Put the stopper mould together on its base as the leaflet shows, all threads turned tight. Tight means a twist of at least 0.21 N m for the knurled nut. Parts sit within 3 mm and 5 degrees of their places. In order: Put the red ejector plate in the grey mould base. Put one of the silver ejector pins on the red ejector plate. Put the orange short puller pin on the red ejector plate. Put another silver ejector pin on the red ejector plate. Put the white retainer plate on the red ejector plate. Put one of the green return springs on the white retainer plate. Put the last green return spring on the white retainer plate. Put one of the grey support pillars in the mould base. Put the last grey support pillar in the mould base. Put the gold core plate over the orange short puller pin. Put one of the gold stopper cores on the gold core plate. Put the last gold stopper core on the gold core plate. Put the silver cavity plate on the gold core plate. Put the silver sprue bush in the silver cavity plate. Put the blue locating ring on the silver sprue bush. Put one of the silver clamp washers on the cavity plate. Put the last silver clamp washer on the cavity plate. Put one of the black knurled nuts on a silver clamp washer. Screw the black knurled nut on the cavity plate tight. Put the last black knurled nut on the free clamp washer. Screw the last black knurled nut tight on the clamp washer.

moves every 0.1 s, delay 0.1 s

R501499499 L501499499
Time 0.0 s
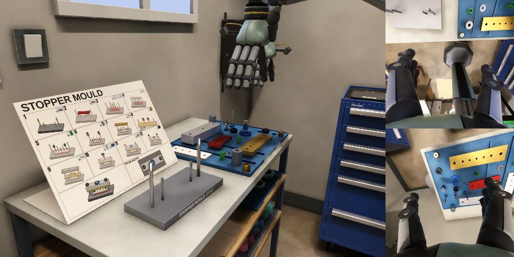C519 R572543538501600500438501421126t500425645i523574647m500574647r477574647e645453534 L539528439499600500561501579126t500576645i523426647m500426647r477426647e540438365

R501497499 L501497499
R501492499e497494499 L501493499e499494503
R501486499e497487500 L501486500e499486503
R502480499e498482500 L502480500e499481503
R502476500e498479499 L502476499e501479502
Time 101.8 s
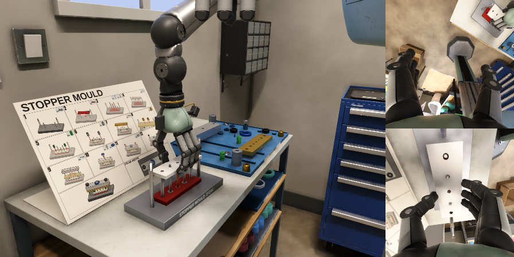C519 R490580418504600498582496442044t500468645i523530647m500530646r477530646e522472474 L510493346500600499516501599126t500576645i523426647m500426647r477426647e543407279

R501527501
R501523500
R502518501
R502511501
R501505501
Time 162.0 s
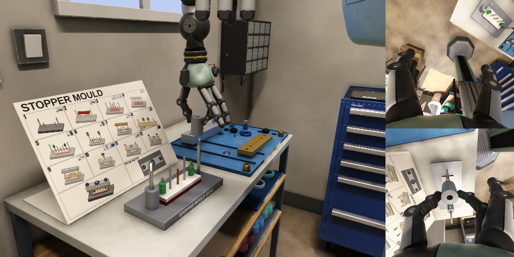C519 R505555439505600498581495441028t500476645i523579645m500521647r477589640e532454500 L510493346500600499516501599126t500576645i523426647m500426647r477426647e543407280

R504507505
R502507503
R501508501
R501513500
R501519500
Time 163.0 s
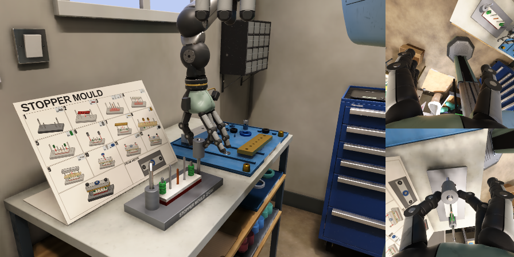C519 R506575440506600498581494442028t500476645i523579645m500521647r477589640e531467498 L510493346500600499516501599126t500576645i523426647m500426647r477426647e543407280

R501524500
R501519500
R501515500
R501509500
R501504501
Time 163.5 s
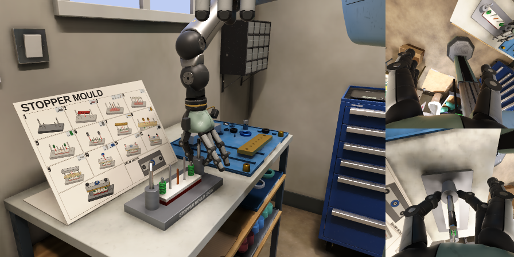C519 R506587440506600498581494442028t500476645i523579645m500521647r477589640e531473495 L510493346500600499516501599126t500576645i523426647m500426647r477426647e543407280

R501500501
hold
hold
R502500501t500512496i500499500m500485494
Rt500504501i500498501m500491498r500498501
Rt500483506i500498501m500512505r500493504
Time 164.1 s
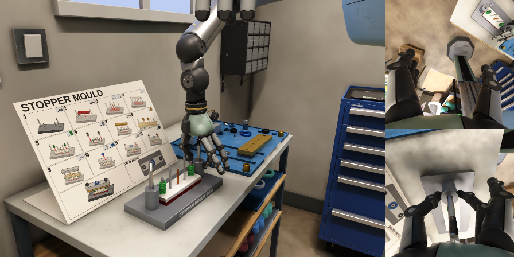C519 R506587440505600498581494442029t500475645i523578645m500522646r477588641e531473495 L510493346500600499516501599126t500576645i523426647m500426647r477426647e543406280

Rt500462504i500497501m500537504r500492504
R501500500t500454499i500497501m500543502r500489505
Rt500463495m500531498r500491503
Rt500480496m500521495
Rt500490497m500513496
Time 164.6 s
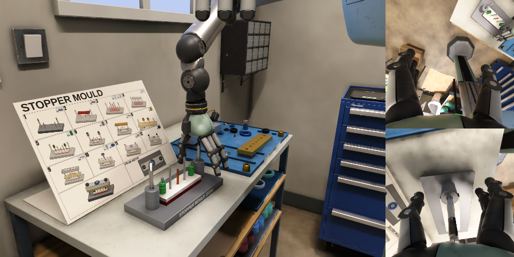C519 R506587440506600498581494442118t500429647i523575646m500565649r477574647e531473495 L510493346500600499516501599126t500576645i523426647m500426647r477426647e543407280

Rt500495498
R502498501t500499498i500497500m500501498r500498500
R503493503t500503499i500494500m500495499r500495500
R506488507t500507499i500492500m500492499r500492500
R513490515t500509500i500491500m500491500r500490500
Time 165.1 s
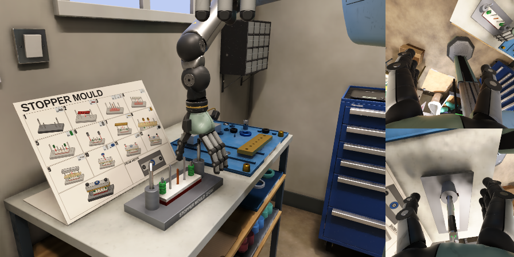C519 R507585441506600498581494442120t500430645i523568647m500567647r477568647e532472497 L510493346500600499516501599126t500576645i523426647m500426647r477426647e543406280

R520494524499499500500t500510500i500490500m500490500r500490500
R526498533499499501500t500509500i500489500m500490500r500490500
R531500538499499501500t500507500i500489500m500489500r500490500e528494535
R534500540499498501500t500506500i500489500m500489500r500489500e532493535
R534500541t500506499i500489500m500489500r500489500e536493535
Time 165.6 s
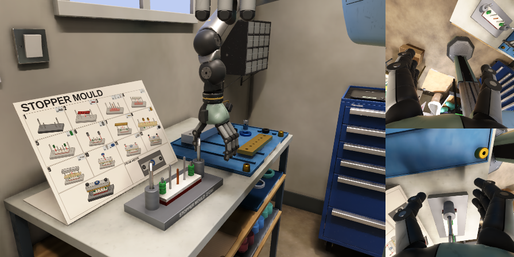C519 R521583459504600496582494443092t500442646i523552647m500551646r477552647e546468515 L510493346500600499516501599126t500576645i523426647m500426647r477426647e543406279

R534500541500499501500t500507499i500489500m500490500r500489500
R534500541500499501500t500508500i500495500m500495500r500495500
R535500541499499501500t500509500i500496500m500496500r500495500e554502531
R535500542499498500500t500510500e557501528
R535501542500498500500t500501500i500497500m500497500
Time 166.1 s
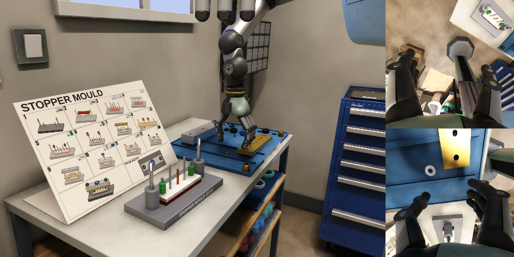C519 R541584481503600495584495446072t500453645i523542647m500542646r477542647e574467533 L510493346500600499516501599126t500576645i523426647m500426647r477426647e543407280

R534500540500499501500i500499500m500499500r500499500
R534500540500499501500t500501500e560498513
R533501539500499501500t500500499
R529503535500499501500t500506500i500497500m500497500r500497500
R523506527t500501500i500501500m500500501r500500499
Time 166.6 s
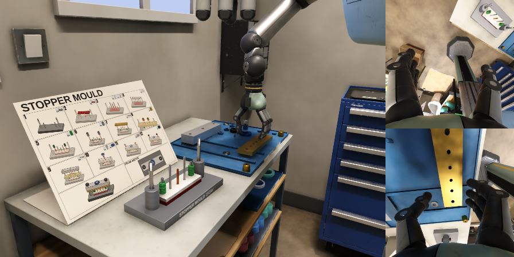C519 R558585503501600494585496448069t500454645i523541647m500540646r477541647e604464539 L511493347500600499516501599126t500576645i523426647m500426647r477426647e543406280

R515510517t500503500i500501500m500501500r500501500
R508513509500500500500t500502500i500501500m500501500r500501500
R503510503
R502506500
R501502499
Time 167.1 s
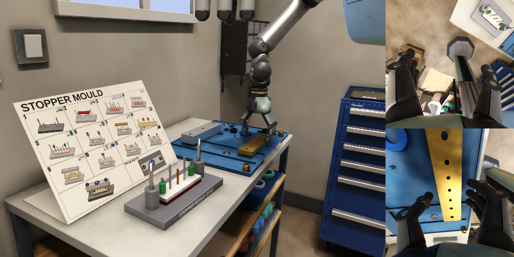C519 R563590508502600494585496448066t500457645i523541647m500541647r477541647e607465539 L510493347500600499516501599126t500576645i523426647m500426647r477426647e543406280

hold
hold
hold
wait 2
R500499498
hold
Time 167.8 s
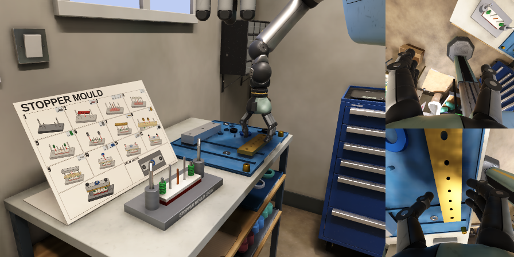C519 R563591508501600494585496448066t500457645i523541647m500541647r477541647e607465539 L510493347500600499516501599126t500576645i523426647m500426647r477426647e543406280

hold
hold
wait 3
R500505498
R501510497500499500500
R501511498
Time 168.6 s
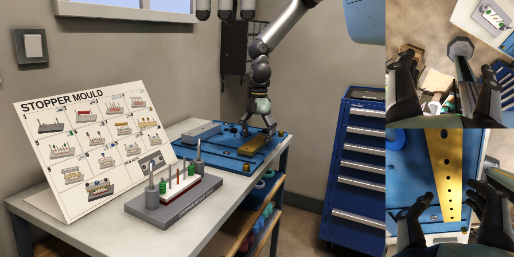C519 R562592507501600494585496448066t500457645i523541647m500541647r477541647e605466539 L511493347500600499516501599126t500576645i523426647m500426647r477426647e543406280

R501510499
R501507499
R501504499
hold
hold
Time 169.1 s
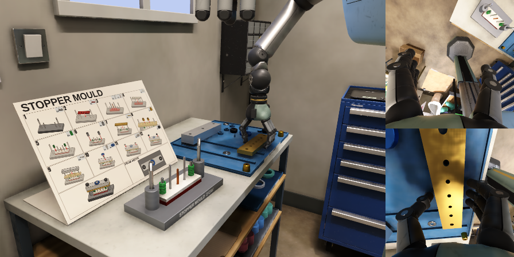C519 R563597507502600494586495448066t500457645i523541647m500541647r477541647e602467538 L511493347500600499516501599126t500576645i523426647m500426647r477426647e543406280

hold
Rt500503500i500497500m500497500r500496500
Rt500505500i500495500m500495500r500495500
Rt500505500i500495500m500495500r500495500
Rt500505500i500495500m500495500r500495500
Rt500505500i500495500m500495500r500495500
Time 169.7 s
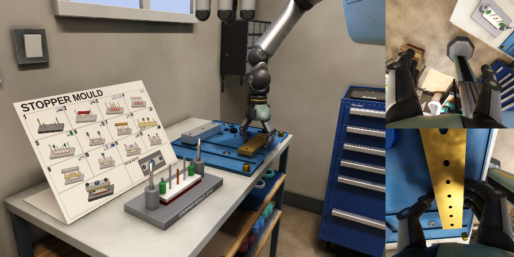C519 R563597507502600494586496448058t500461645i523537647m500536647r477536647e602467538 L510493347500600499516501599126t500576645i523426647m500426647r477426647e543406280

Rt500505500i500495500m500495500r500495500
Rt500500499i500495500m500499500r500499500
Rt500512498i500495499m500494499r500495499
Rt500524494i500489498m500488498r500488498
Rt500534489i500484496m500483496r500483496
Rt500532489i500483496m500483496r500483496
Rt500533489i500481496m500481496r500481496
Rt500532489
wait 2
R501495499
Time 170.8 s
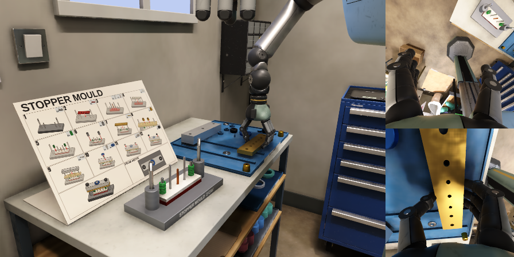C519 R562597507502600494586495448050t500465645i523533647m500533647r477533646e602467538 L511493347500600499516501599126t500576645i523426647m500426647r477426647e543406280

R501491499
R500484498
R498477495
R493468487
R487464476501501500500
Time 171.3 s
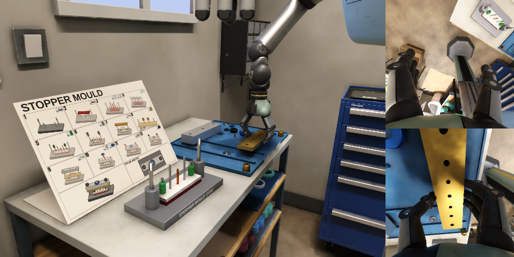C519 R562589506502600494586496448050t500465645i523533647m500533647r477533647e607465539 L511493347500600499516501599126t500576645i523426647m500426647r477426647e543406280

R481471465
R475479456
R473484453501501500500e446505493
R473485452
R474485453500501499500
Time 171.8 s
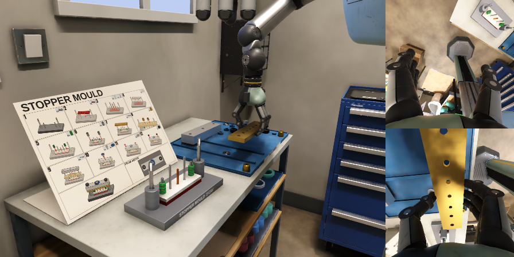C519 R549577485501600496585497447050t500465645i523533647m500533647r477533647e585466536 L510493347500600499516501599126t500576645i523426647m500426647r477426647e543406280

R475485453500501499500
R474484453
R474484453500501500500e444499469
R473485452e445497464
R473485453501501500500e449496462
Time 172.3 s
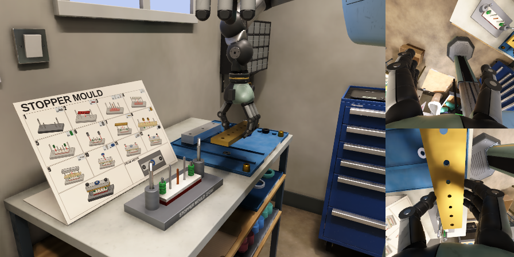C519 R533569460502600496584496445050t500465645i523533647m500533647r477533647e554467522 L511493347500600499516501599126t500576645i523426647m500426647r477426647e543406280

R474484454e455496460
R474484453500501500500e457488456
R475485453e461483455
R474484454500501500500e466488453
R474484455e470485453
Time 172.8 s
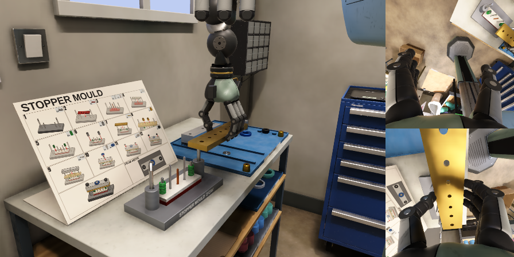C519 R518562435502600498583497444050t500465645i523533647m500533647r477533647e531461498 L510493346500600499516501599126t500576645i523426647m500426647r477426647e543406280

R475485456500501500500e475481452 Le498499501
R478489461e481488457 Le499500501
R482493468e487497464 Le500500501
R488501478500500500500e491502475
R494508488
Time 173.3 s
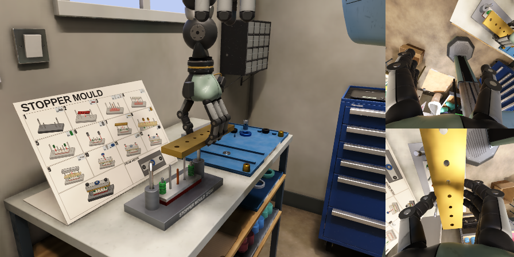C519 R504558413503600499582497443050t500465645i523533647m500533647r477533647e521457477 L510493346500600499516501599126t500576645i523426647m500426647r477426647e543406280

R499509497
R501505500
R501501501
hold
hold
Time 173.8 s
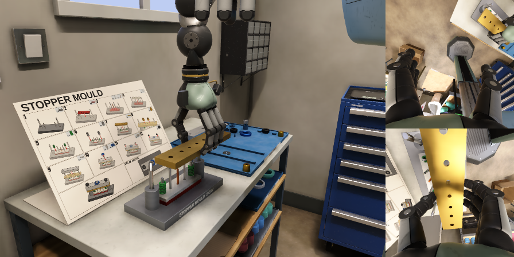C519 R503562411503600499582497443050t500465645i523533647m500533647r477533647e521459476 L510493346500600499516501599126t500576645i523426647m500426647r477426647e543406280

hold
hold
R502498503
hold
hold
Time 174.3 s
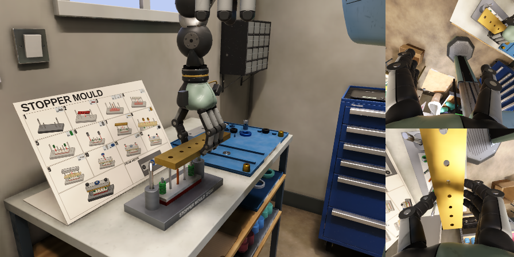C519 R503562411503600499582497443050t500465645i523533647m500533647r477533647e521459476 L510493346500600499516501599126t500576645i523426647m500426647r477426647e543406280

R502497501
hold
hold
R501498501
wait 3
R497499504
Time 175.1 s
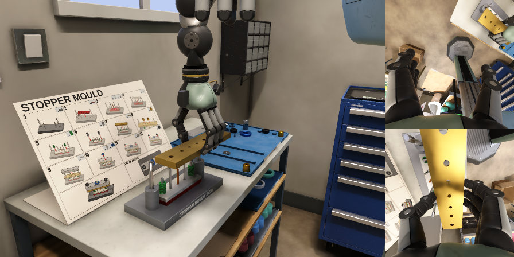C519 R503562412503600499582497443050t500465645i523533647m500533647r477533647e521459476 L510493346500600499516501599126t500576645i523426647m500426647r477426647e543406280

R493500508
R490500509500501500500
R489500509
R489501509
R490501509
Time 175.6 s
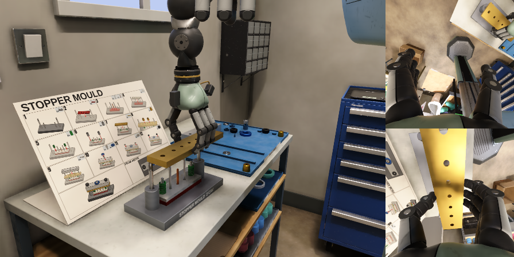C519 R498563416503600499582496442050t500465645i523533647m500533647r477533647e521459478 L510493346500600499516501599126t500576645i523426647m500426647r477426647e543406280

R489500509
R489500509500500501500
R491501509
R493502508
R496504505
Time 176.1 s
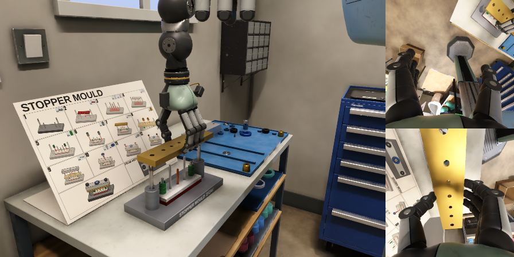C519 R492565420503600499582497442050t500465645i523533647m500533647r477533647e522460479 L510493346500600499516501599126t500576645i523426647m500426647r477426647e543406280

R500506502
R502511500
R501517500
R501522501
R501524501
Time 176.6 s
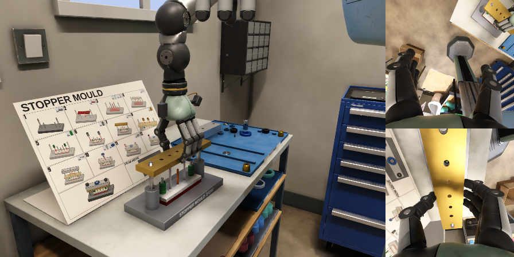C519 R491574421503600499582497442050t500465645i523533647m500533647r477533647e522465477 L510493346500600499516501599126t500576645i523426647m500426647r477426647e543406280

R502521501
R502516501
R501509501
R501504501
hold
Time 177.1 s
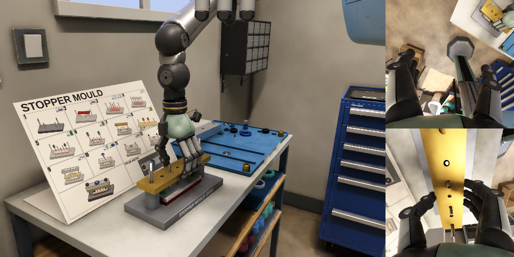C519 R491582420503600499582497442050t500465645i523533647m500533647r477533647e522471475 L510493346500600499516501599126t500576645i523426647m500426647r477426647e543406280

hold
hold
R502501501t500527492i500487497r500487497
Rt500522496i500494500m500489499r500494500
R502500501t500501505i500523503m500508504r500523503
Rt500475505i500552494m500529503r500546498
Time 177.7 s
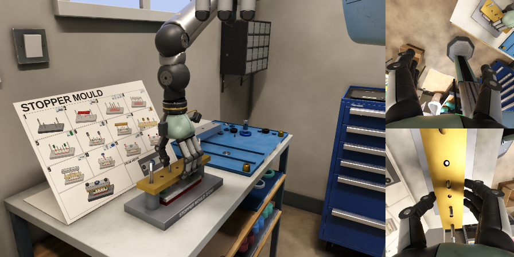C519 R491582421503600499581497442052t500466646i523537649m500536648r477537648e522471475 L510493346500600499516501599126t500576645i523426647m500426647r477426647e543406280

Rt500460500i500563483m500536499r500557487
Rt500463496i500540484m500527497r500546481
Rt500479495i500515491m500516496
Rt500490497i500505496r500513490
Rt500495498i500507495
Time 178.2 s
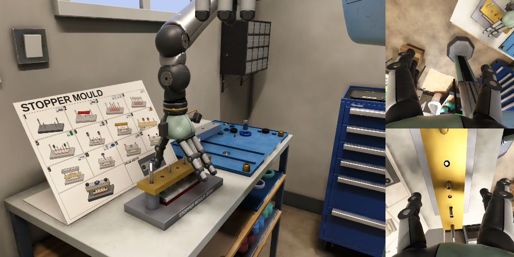C519 R491582421503600499582497442126t500428646i523593637m500572647r477600632e522471475 L510493346500600499516501599126t500576645i523426647m500426647r477426647e543406280

R501498501t500499499i500510492m500500499
R501492501t500504499m500495500e499493500
R502484502t500507500m500492500e499488503
R505472504500501500500t500509500m500490500e501483510
R511463507500502500500t500510500m500490500e502479515
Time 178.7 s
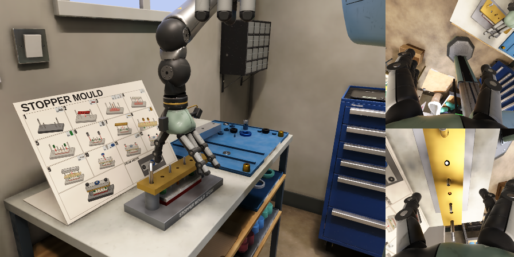C519 R492576421503600499581497442114t500433646i523602629m500565647r477602629e522466478 L510493346500600499516501599126t500576645i523426647m500426647r477426647e543406280

R521464514500504499500t500508499m500490499e507478524
R530469522500506499500t500507499m500490499
R537480527499507499500t500506500m500489500
R541489529499508499500t500506500m500489500
R543493530500508499500t500507500m500489501
